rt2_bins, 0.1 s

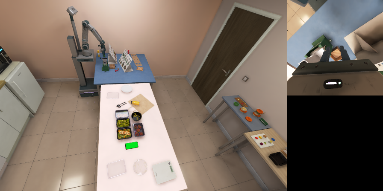R 363 -106 237, 0 0 -100, 55 84 0, 33. Base. Camera 398 -2323 1430, 27 64 -72, 96 -26 13

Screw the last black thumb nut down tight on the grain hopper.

0 128 128 128 128 128 128 178 125 128 128
